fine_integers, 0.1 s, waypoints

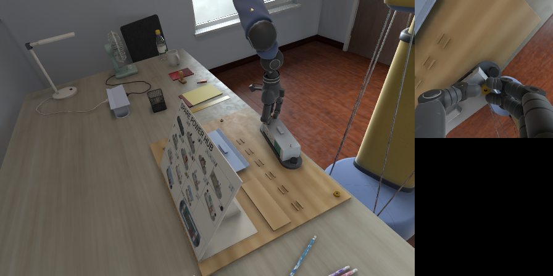R 541 -332 79, -5 -2 -100, -93 -36 6, 6, tips 0 -16 158, 15 12 159, -15 14 160. Camera 1191 188 707, -41 -64 -65, -77 62 -13
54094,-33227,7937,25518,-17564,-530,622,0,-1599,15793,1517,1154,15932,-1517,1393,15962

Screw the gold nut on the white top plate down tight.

54070,-33166,7917,22897,-20940,-619,0,0,-1242,15615,1517,911,15828,-1517,1073,15816
